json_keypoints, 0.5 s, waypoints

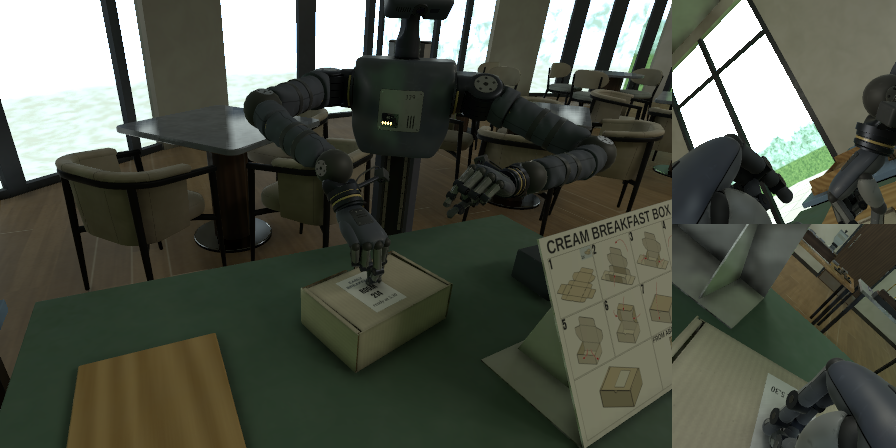R 683 8 878, 10 9 -99, 74 66 14, 0, tips 15 44 122, 25 51 126, 5 50 126, -10 43 56, -22 42 51. L 592 140 1001, 54 -62 -57, -51 30 -81, 8, tips 15 -30 124, 16 -64 126, 6 -43 74, -10 -40 66, -21 -39 60. Base. Camera 1351 63 1311, -88 -17 -44, -21 98 3
{"right": {"points": [671.0, -3.1, 996.4, 675.7, 1.7, 876.2, 690.4, 14.9, 878.9], "thumb": [14.5, 43.7, 121.9], "index": [25.0, 50.8, 125.9], "middle": [4.6, 50.5, 125.7], "ring": [-10.1, 42.9, 56.0], "little": [-22.2, 41.7, 50.9]}, "left": {"points": [527.5, 213.8, 1069.3, 585.2, 144.2, 989.1, 599.6, 135.5, 1012.0], "thumb": [14.9, -30.1, 124.3], "index": [15.5, -63.8, 125.8], "middle": [6.4, -43.4, 74.0], "ring": [-9.6, -40.1, 65.7], "little": [-21.0, -39.0, 59.7]}, "base": [0.0, 0.0, 0.000]}

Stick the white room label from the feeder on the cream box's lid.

{"right": {"points": [673.7, -4.3, 997.0, 678.7, 0.7, 876.7, 693.4, 13.9, 879.6], "thumb": [17.8, 68.8, 108.4], "index": [20.1, 36.6, 118.8], "middle": [3.7, 37.0, 117.3], "ring": [-10.1, 41.8, 59.4], "little": [-21.2, 40.0, 54.4]}, "left": {"points": [527.9, 212.8, 1069.3, 585.6, 143.2, 989.2, 599.9, 134.6, 1012.0], "thumb": [14.7, -29.7, 124.3], "index": [15.7, -63.3, 125.6], "middle": [6.4, -43.5, 73.8], "ring": [-9.6, -40.2, 65.7], "little": [-21.6, -38.8, 59.7]}, "base": [0.1, 0.0, -0.001]}
